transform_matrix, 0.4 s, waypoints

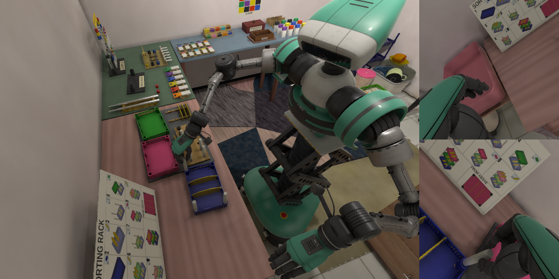R 614 -91 118, 1 -1 -100, 98 18 1, 4, tips 16 32 124, 17 58 126, 6 45 63, -10 43 56, -22 42 51. L 426 418 236, 0 -1 -100, -100 1 0, 96, tips 15 12 123, 21 -106 124, 4 -106 125, -13 -107 122, -28 -104 102. Base. Camera 668 486 907, -20 -62 -76, -94 35 -4
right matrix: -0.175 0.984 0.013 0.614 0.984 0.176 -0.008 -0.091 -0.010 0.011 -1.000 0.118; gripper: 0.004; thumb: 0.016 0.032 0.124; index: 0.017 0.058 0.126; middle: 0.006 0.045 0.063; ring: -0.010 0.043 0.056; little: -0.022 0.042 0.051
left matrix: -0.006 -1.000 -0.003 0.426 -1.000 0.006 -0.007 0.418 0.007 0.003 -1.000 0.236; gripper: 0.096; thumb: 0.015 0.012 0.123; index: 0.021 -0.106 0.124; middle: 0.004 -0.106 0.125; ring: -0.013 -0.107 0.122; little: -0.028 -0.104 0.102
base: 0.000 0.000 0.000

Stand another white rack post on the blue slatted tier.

right matrix: -0.175 0.985 0.013 0.614 0.985 0.175 -0.008 -0.092 -0.010 0.011 -1.000 0.110; gripper: 0.000; thumb: 0.016 0.041 0.121; index: 0.017 0.048 0.122; little: -0.021 0.042 0.050
